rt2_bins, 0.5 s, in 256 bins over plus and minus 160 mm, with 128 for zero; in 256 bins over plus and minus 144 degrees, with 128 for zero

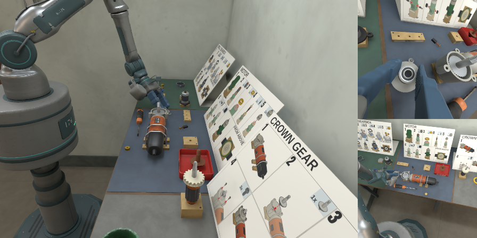R 562 130 32, 56 -43 -71, -50 -86 13, 37. Base. Camera 586 -845 513, 6 87 -48, 100 -4 4

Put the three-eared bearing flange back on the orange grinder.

0 128 129 157 128 128 128 177 128 128 128
